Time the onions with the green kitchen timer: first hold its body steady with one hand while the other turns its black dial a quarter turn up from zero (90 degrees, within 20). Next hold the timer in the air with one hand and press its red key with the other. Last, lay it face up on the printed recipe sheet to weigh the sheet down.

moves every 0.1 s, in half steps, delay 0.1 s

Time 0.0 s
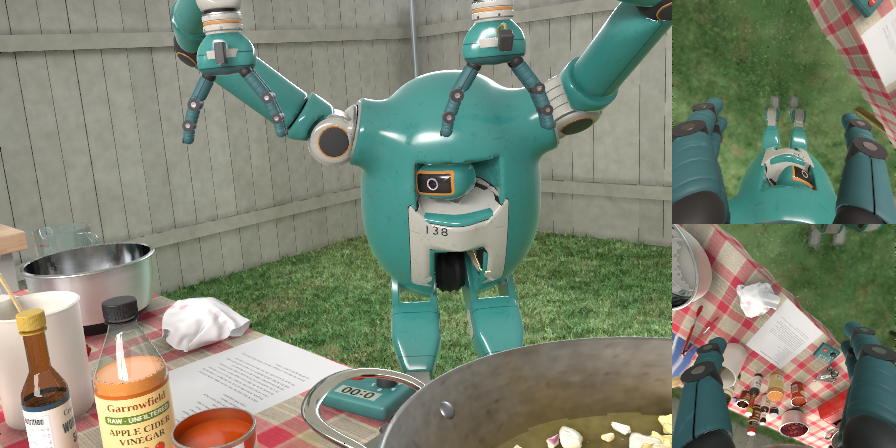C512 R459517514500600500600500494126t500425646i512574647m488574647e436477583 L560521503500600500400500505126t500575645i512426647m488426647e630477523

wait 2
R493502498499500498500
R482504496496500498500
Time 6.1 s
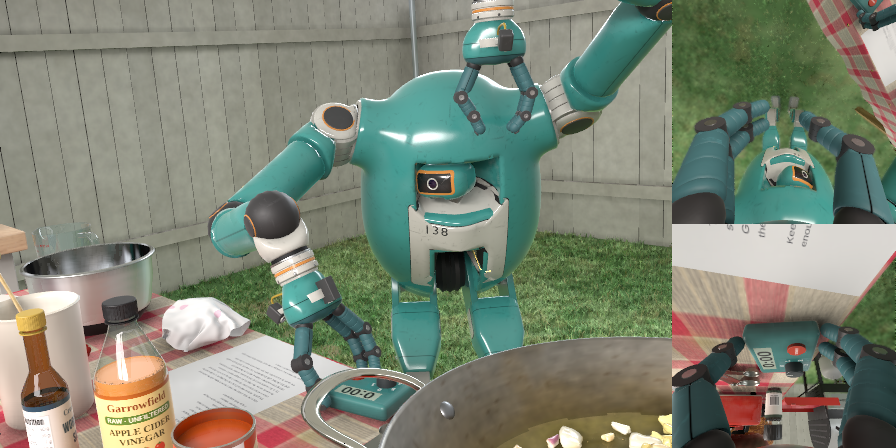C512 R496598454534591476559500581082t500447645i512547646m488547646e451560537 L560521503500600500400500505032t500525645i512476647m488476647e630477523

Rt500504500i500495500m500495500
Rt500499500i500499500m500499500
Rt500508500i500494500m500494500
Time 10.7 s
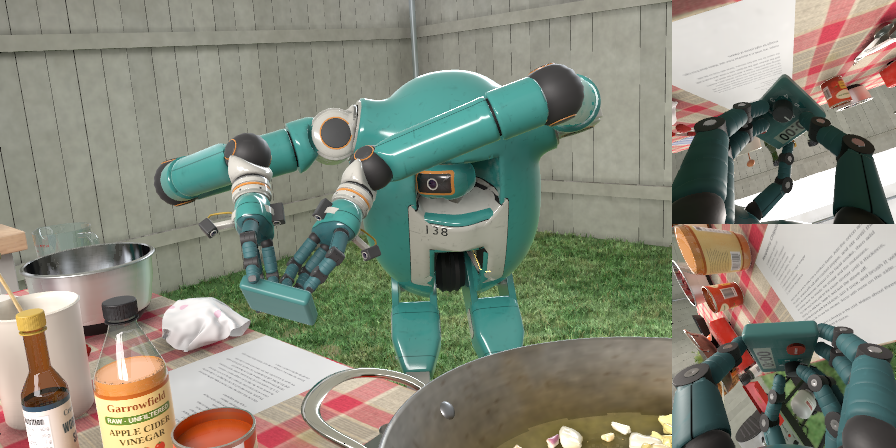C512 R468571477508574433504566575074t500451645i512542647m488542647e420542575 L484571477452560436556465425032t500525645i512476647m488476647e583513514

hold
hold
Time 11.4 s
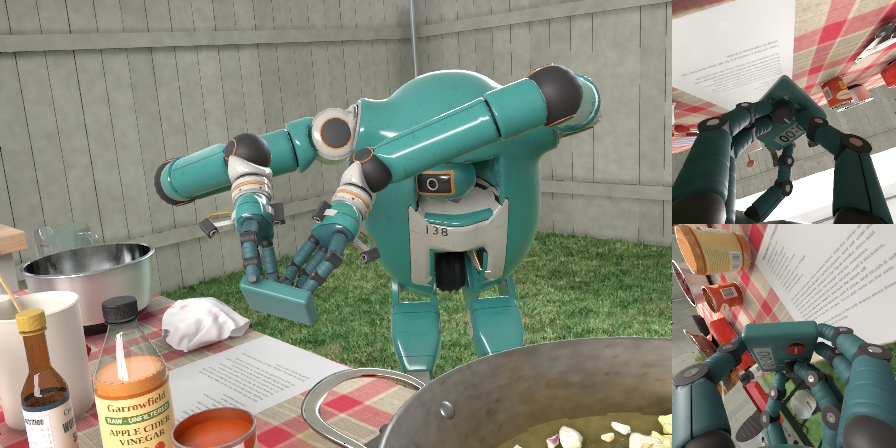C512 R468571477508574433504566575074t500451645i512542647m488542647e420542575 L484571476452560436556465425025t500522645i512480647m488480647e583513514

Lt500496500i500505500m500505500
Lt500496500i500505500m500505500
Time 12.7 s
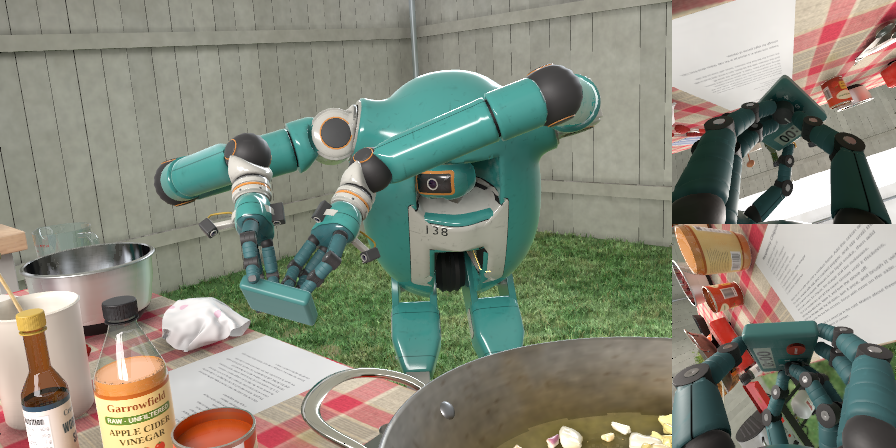C512 R468571477508574433505567574074t500451645i512542647m488542647e420542575 L484571476452560436556465425015t500517645i512484647m488487647e583513514

L500500500496506495500t500490496
L502500499490516487500
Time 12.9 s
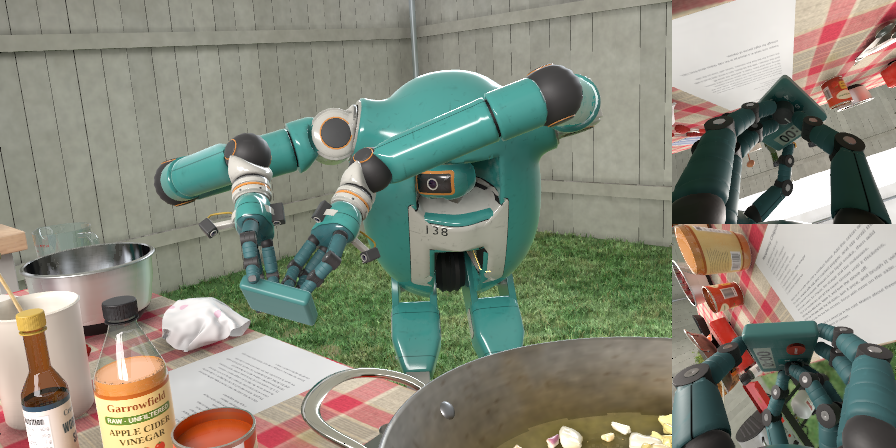C512 R468571477508574433505567575074t500451645i512542647m488542647e420542575 L484571476452560436556464425014t500517645i512484647m488487646e583513514

L502500499485528476500
L502500499480536467500
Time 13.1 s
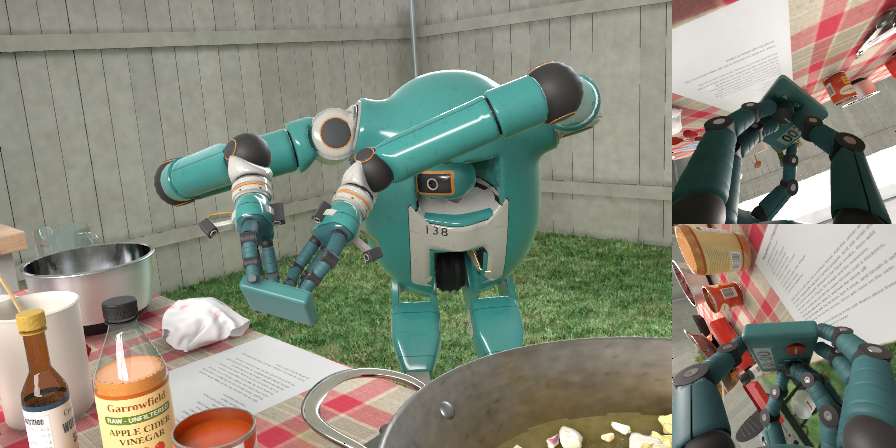C512 R468571477508574433505567575074t500451645i512542647m488542647e420542575 L484571476450560438543455422014t500517645i512484647m488487646e583511514

L499498498478542464500
L499498498477544463500e493462510
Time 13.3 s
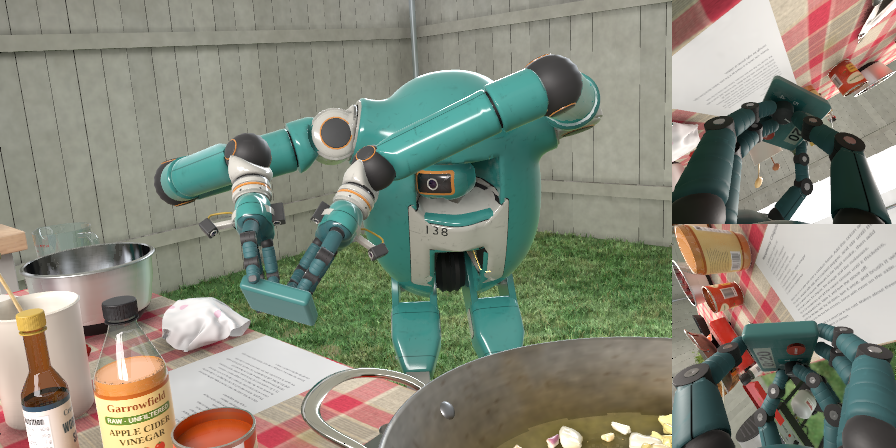C512 R468571477508574433505567574074t500451645i512542647m488542647e420542575 L484571476450562440529446421014t500517645i512484647m488487646e583510515

L502498499477542463500
L502500499477542463500
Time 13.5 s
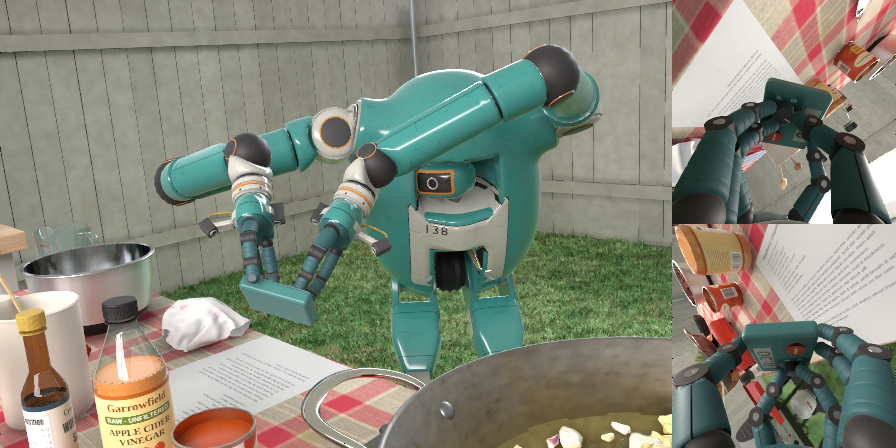C512 R468571477508574433505567574074t500451645i512542647m488542647e420542575 L484570476449564443503435424014t500517645i512484647m488487646e581504516

L500502500477544463500
L500498500475544464500t500489496i500510496m500508497e485470516
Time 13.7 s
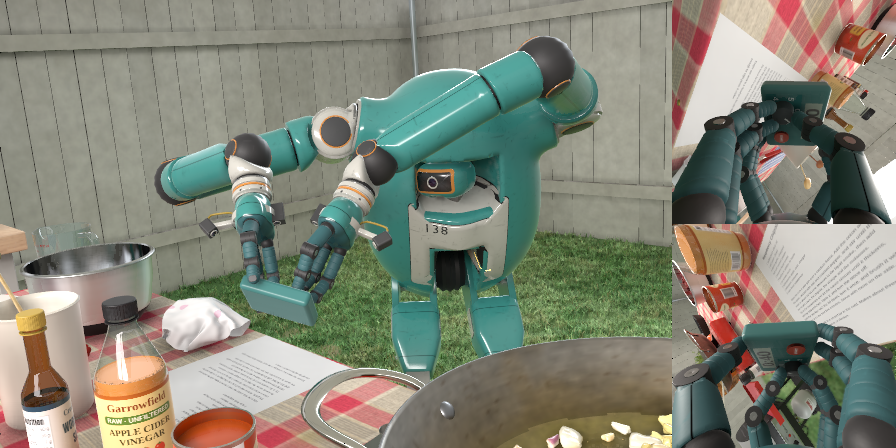C512 R468571477508574433505567574074t500451645i512542647m488542647e420542575 L483571476449567446481430431014t500517645i512484647m488487646e580501518

L500498500475544464500i500511496
L500498500477542463500
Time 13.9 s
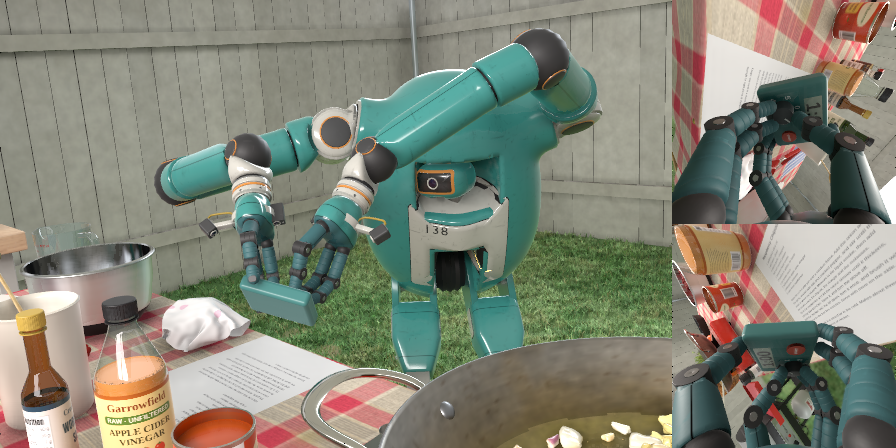C512 R468571477508574433505566575074t500451645i512542647m488542647e420542575 L483571476450569448461428442014t500517645i512484647m488487646e578498520

L500496497478540464500
L500500497480538467500
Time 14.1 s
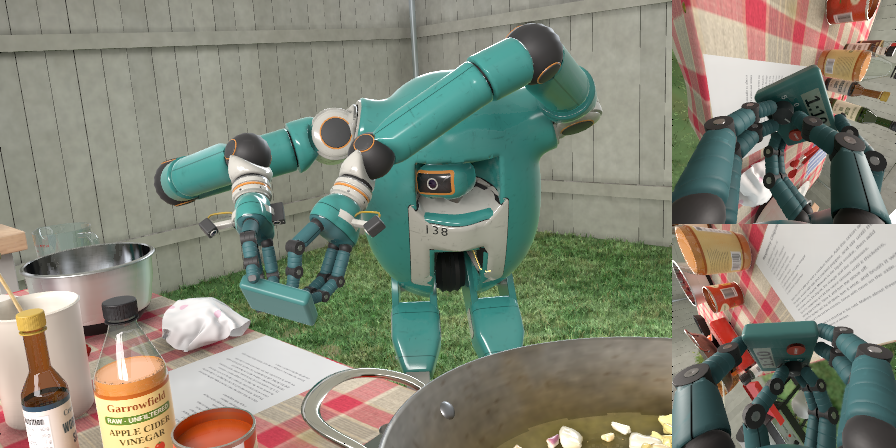C512 R468571477508574433505567574074t500451645i512542647m488542647e420542574 L483571476451571450447430452014t500517645i512484647m488487646e578497520

L500500500482532473500
L500498500486524478500
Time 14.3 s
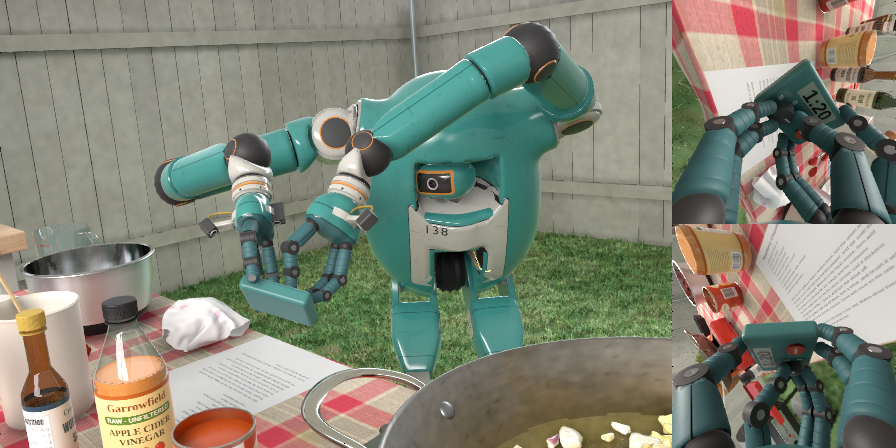C512 R468571477507574433505567574074t500451645i512542647m488542647e420542574 L483571476453574451434434465014t500517645i512484647m488487646e576497521

L500498500490516487500
hold
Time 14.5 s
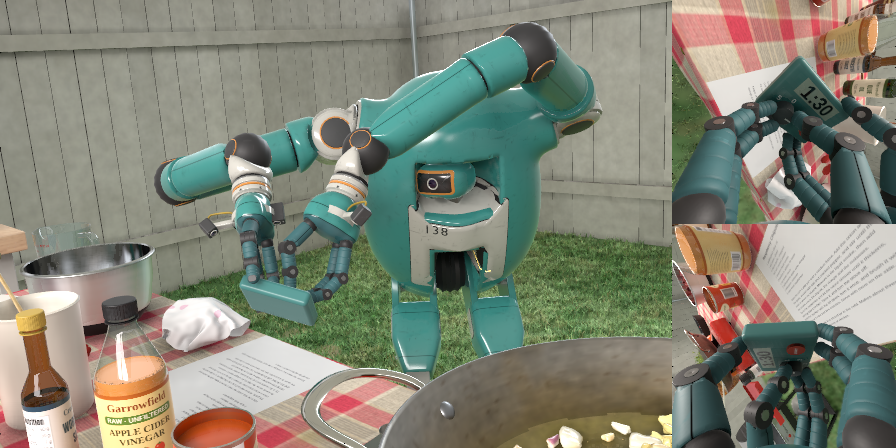C512 R468571477508574433505567574074t500451645i512542647m488542647e420542574 L483571476455575451426438473014t500517645i512484647m488487646e576496522

L502500499499502498500
hold
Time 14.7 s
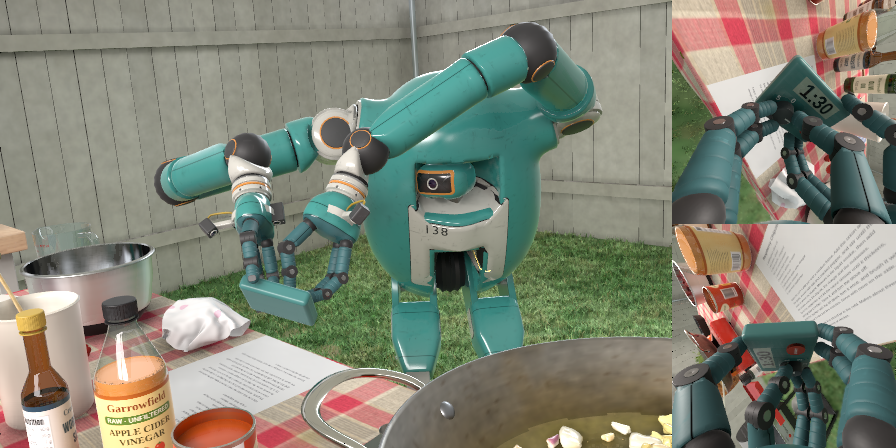C512 R468571477508574433505567574074t500451645i512542647m488542647e420542574 L483571476454575452426438475014t500517645i512484647m488487646e576496522

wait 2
Lt500494498i500505499m500504499
Lt500499500i500501500m500501500
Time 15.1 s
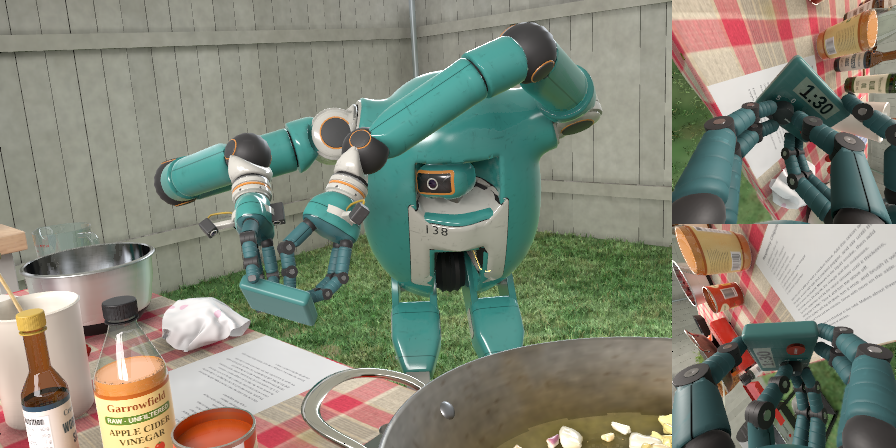C512 R468571477508574433505567574074t500451645i512542647m488542647e420542574 L483571476454575452425438475014t500517645i512484647m488487646e576497522

Lt500502500i500498500m500498500
Lt500503500i500497500m500497500
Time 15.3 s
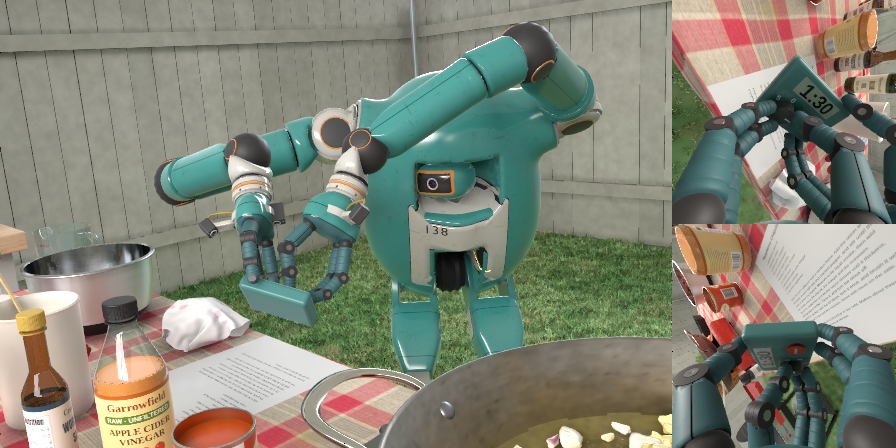C512 R468571477507574433505567574074t500451645i512542647m488542647e420542574 L483571476454575452425438475018t500519646i512483647m488485647e576497522

L500498500t500504500i500496500m500496500
Lt500508500i500492500m500490500
Lm500488500
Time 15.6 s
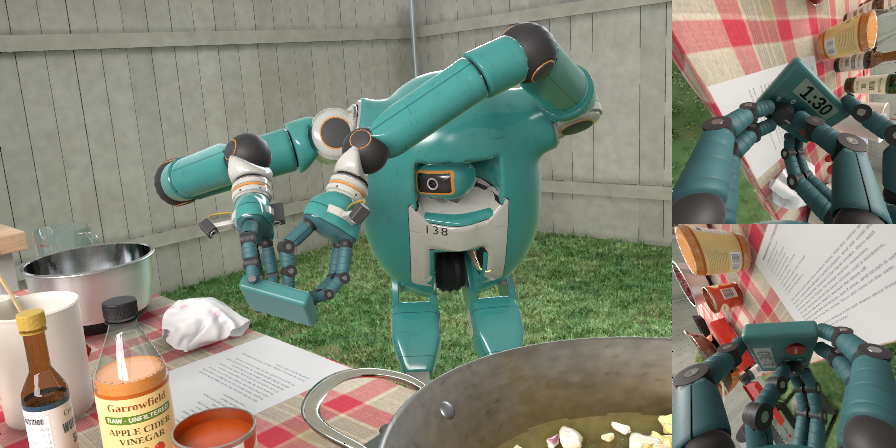C512 R468571477507574433505566575074t500451645i512542647m488542647e420542575 L483571476455575451425438475021t500520646i512481647m488484647e576496522

Lm500490499
Lm500496500
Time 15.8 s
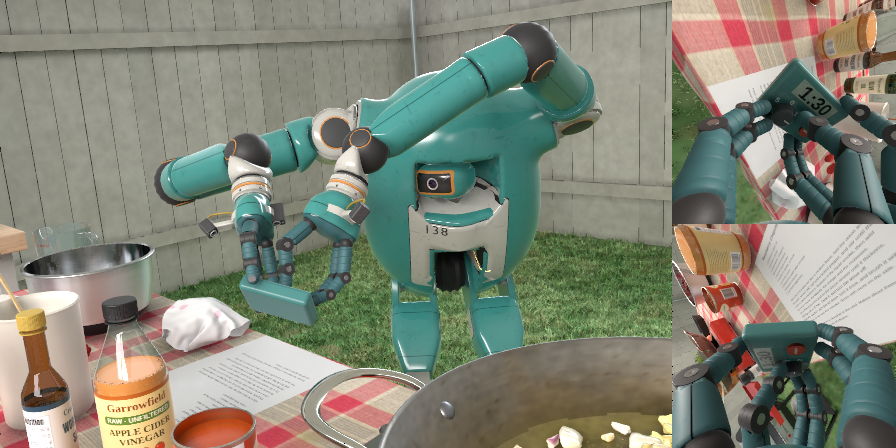C512 R468571477507574433505566575074t500451645i512542647m488542647e420542575 L483571476455575451425438475031t500525646i512477647m488478647e576496522

hold
L504496505m500501500
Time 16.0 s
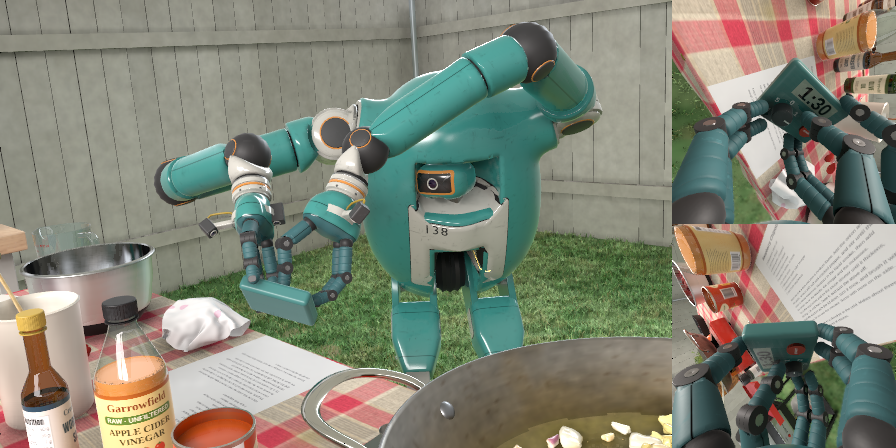C512 R468571477508574433504566575074t500451645i512542647m488542647e420542575 L483571476454575451425438475036t500527646i512475647m488473647e576496522

L507490512
L508482517507500502500
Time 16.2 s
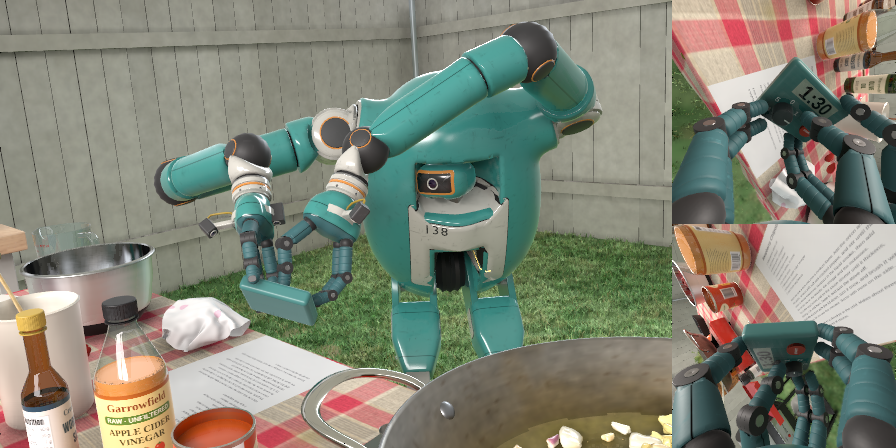C512 R468571477508574433504566575074t500451645i512542647m488542647e420542575 L484570477454575452425438475036t500527646i512475647m488473647e576496522

L506482521518504507500
L500486520528506511500
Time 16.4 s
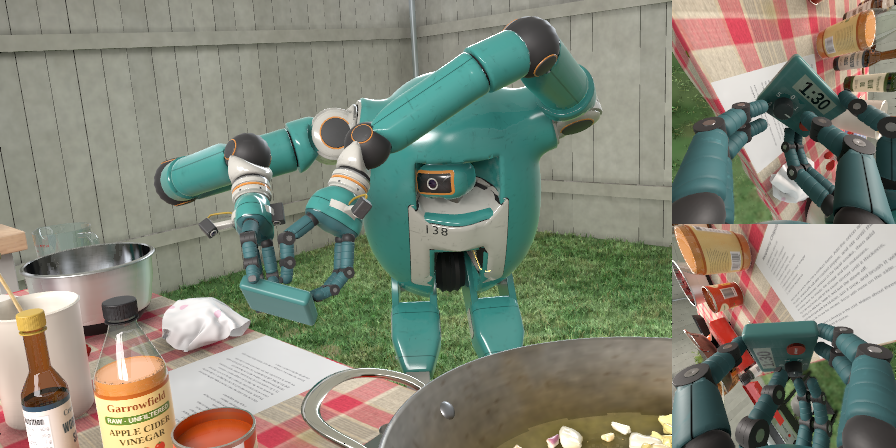C512 R468571477508574433504567575074t500451645i512542647m488542647e420542575 L485568479453576454426438473036t500527646i512475647m488474647e579494521

L494494515534508515500
L490498510536508515500
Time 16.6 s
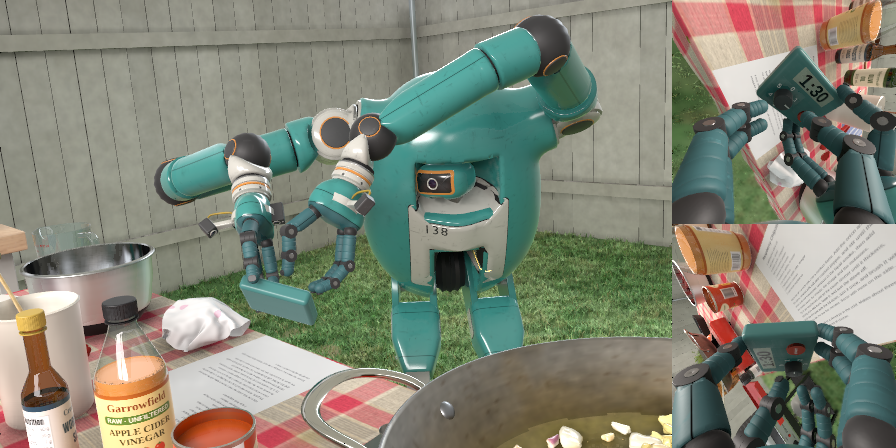C512 R468571477508574433504567575074t500451645i512542647m488542647e420542575 L484567482449578465428438468036t500527646i512475647m488474647e583497518

L489502508538508517500
L490504507538508517500
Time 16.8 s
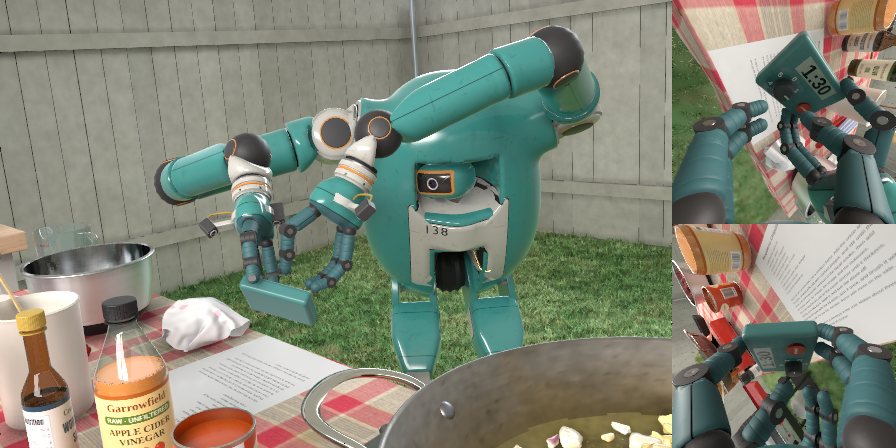C512 R468571477508574433504566575074t500451645i512542647m488542647e420542575 L483567483445579474430439463036t500527646i512475647m488474647e585501516

L489506506536508515500
L487508502530508513500
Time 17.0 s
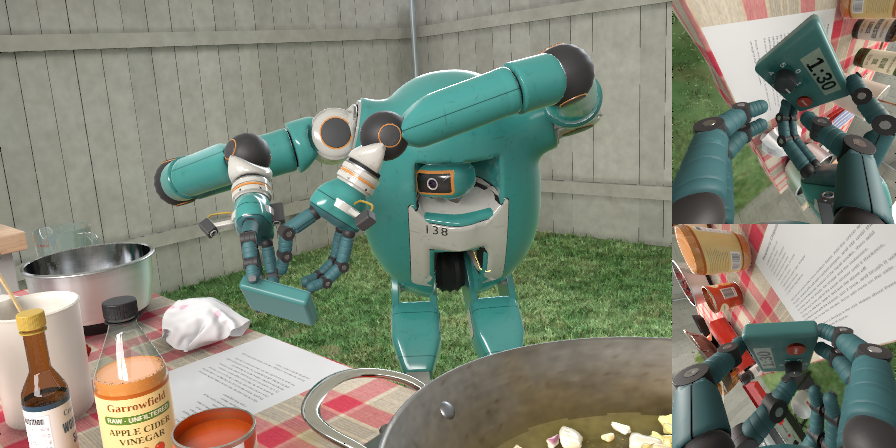C512 R468571477508574433504566575074t500451645i512542647m488542647e420542575 L482567484438578490433441455036t500527646i512475647m488474647e588512512

L486512498522506509500
L491512494512504506500
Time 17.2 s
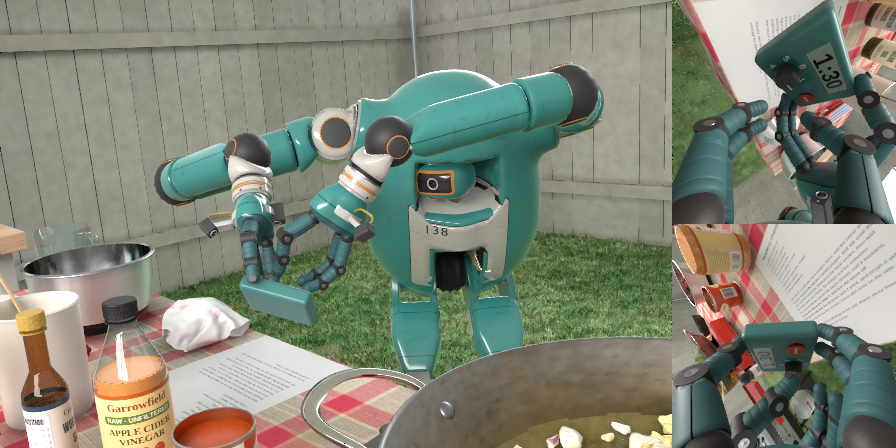C512 R468571477508574433504566575074t500451645i512542647m488542647e420542575 L481568485435576498434443451036t500527646i512475647m488474647e588515512

L496508495
L499504498
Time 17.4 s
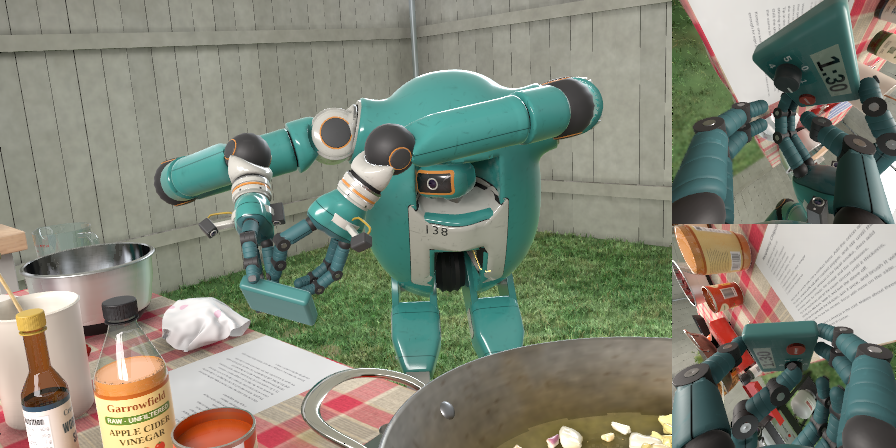C512 R468571477508574433504566575074t500451645i512542647m488542647e420542575 L479569484433575503434444450036t500527646i512475647m488474647e586519512

hold
hold
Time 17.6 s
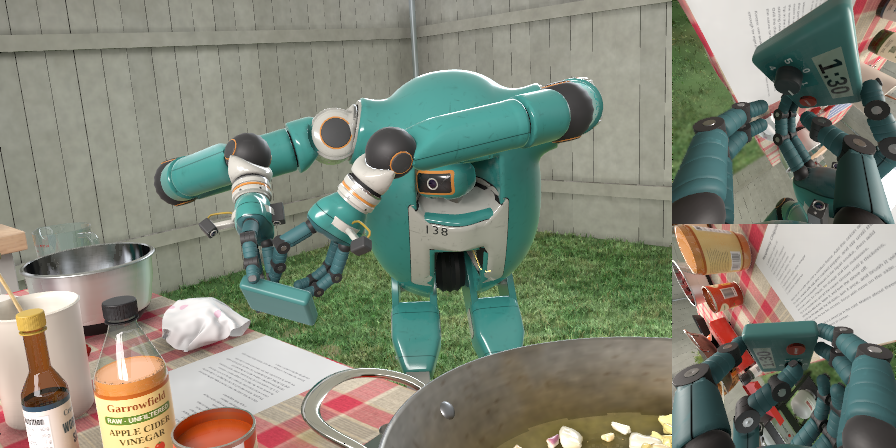C512 R468571477508574433504567575074t500451645i512542647m488542647e420542575 L479570484433574504435444450036t500527646i512475647m488474647e586520512

hold
L496506498
L492512496
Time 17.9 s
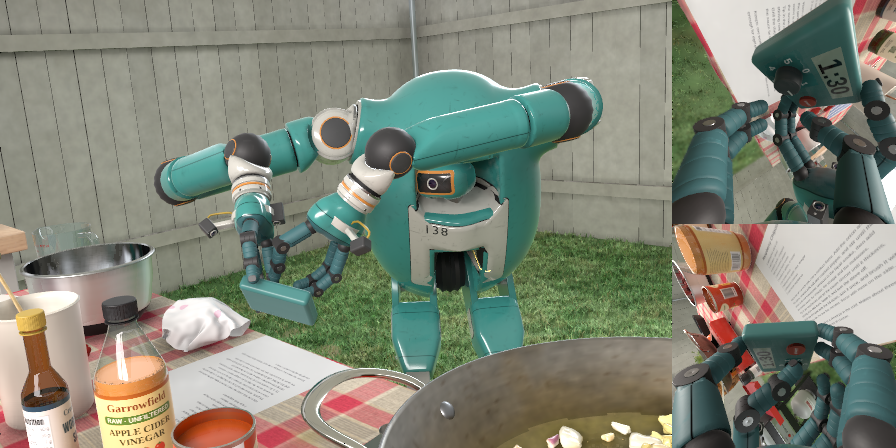C512 R468571477508574433504567575074t500451645i512542647m488542647e420542575 L479570484433574504435444450036t500527646i512475647m488474647e586520512

L491516494
L494514492
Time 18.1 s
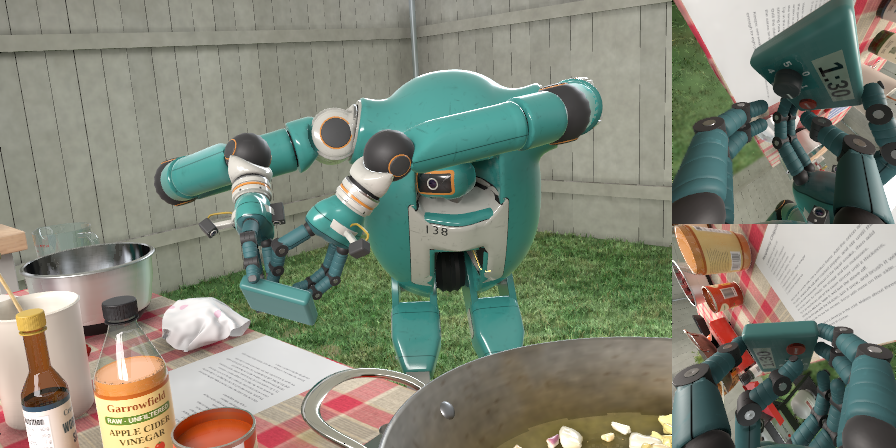C512 R468571477508574433504566575074t500451645i512542647m488542647e420542575 L478572483433574503434444450036t500527646i512475647m488474647e584522513

L497510492
L497508492
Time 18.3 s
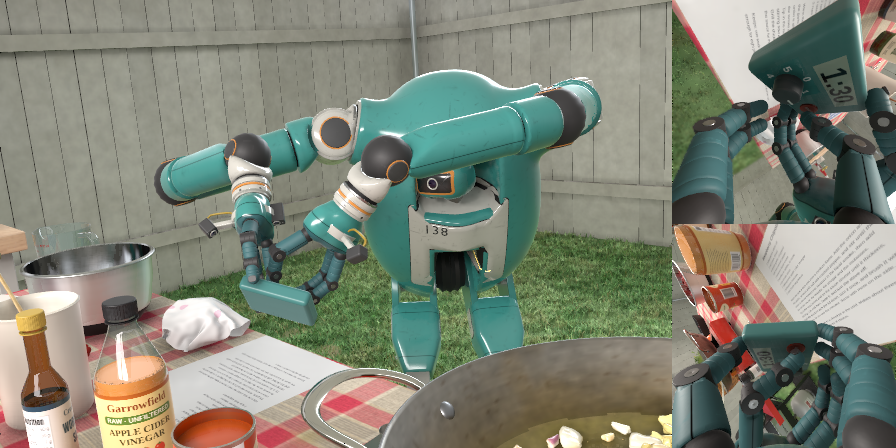C512 R467571477507574433504566575074t500451645i512542647m488542647e420542575 L478573483433574504435444450036t500527646i512475647m488474647e583522513

hold
hold
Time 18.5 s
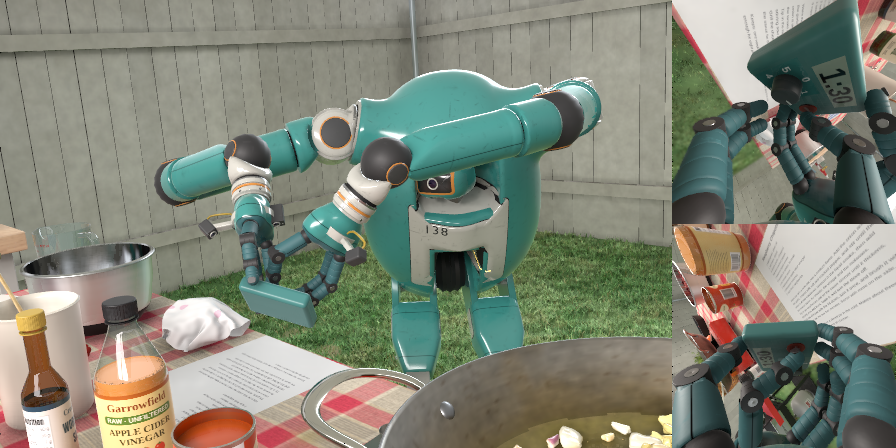C512 R467571477507574433504566575074t500451645i512542647m488542647e420542574 L477573482433574504435443450035t500526645i512475647m488474647e583523513

hold
L507494500
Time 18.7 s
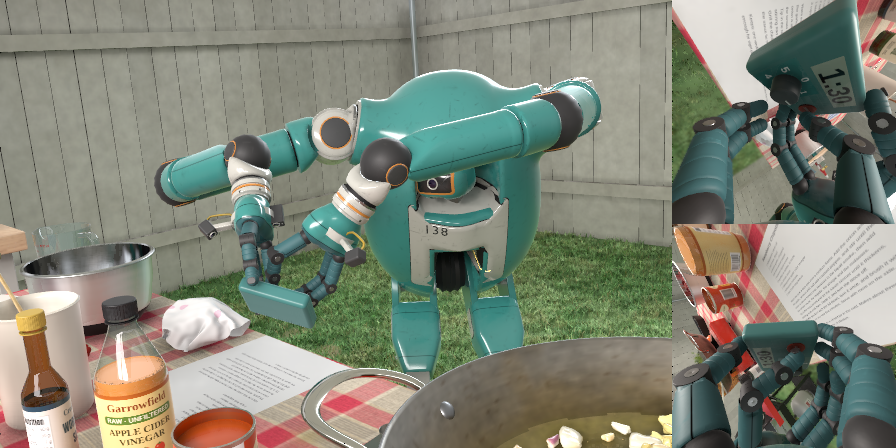C512 R467571476507574433504567575074t500451645i512542647m488542647e420542574 L477573482433574504435443450034t500526645i512475647m488474647e583523513

L517482502t500503501
L526468505
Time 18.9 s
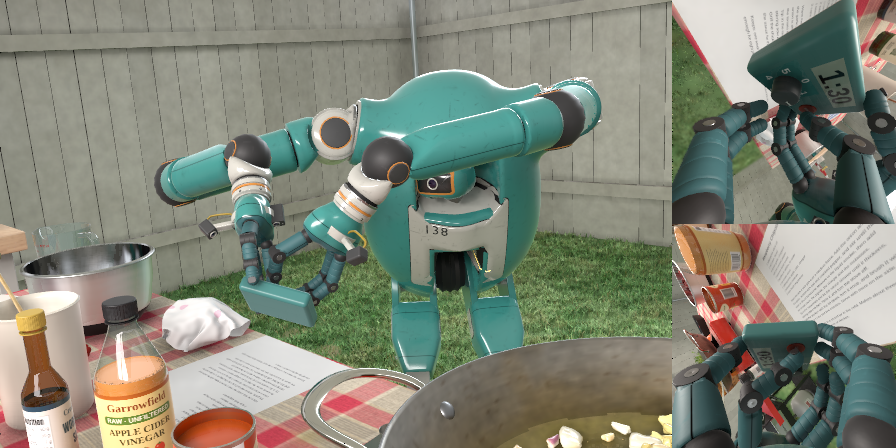C512 R468571477508574433504567574074t500451645i512542647m488542647e420542575 L479571482433574503435443450036t500527646i512475647m488474647e585521513

R500500503502500499500 L535460506t500501500
R494504499506500495500 L542452503
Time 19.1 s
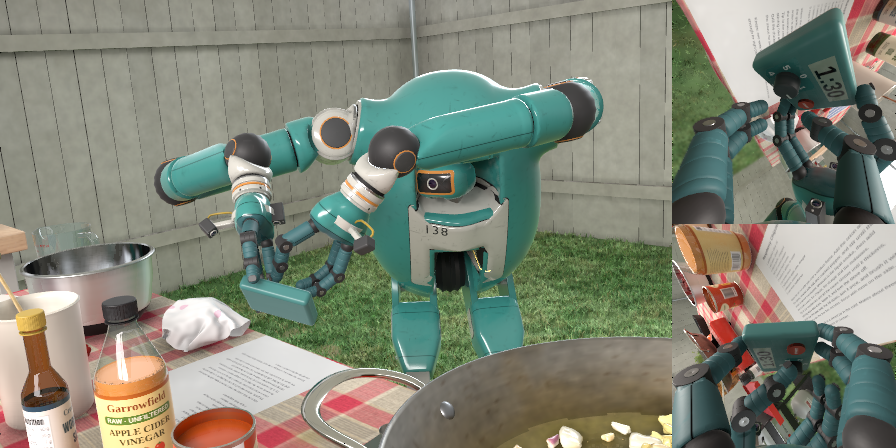C512 R468571477508574434505566575074t500451645i512542647m488542647e420542575 L482567483433574503435443450037t500528646i512475647m488474647e589518511

R486510498514502489500 L550444500
R478516497524504482500 L553442497t500499500
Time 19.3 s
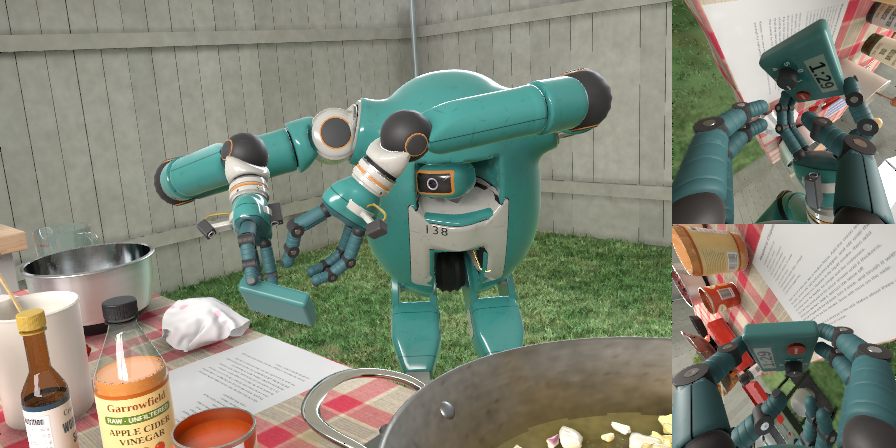C512 R467572477509576436506564577074t500451645i512542647m488542647e420542575 L486563483433574503435443450037t500528646i512475647m488474647e592516510

R472518496532506479500 L552444499
R472520496533506477500 L546450498
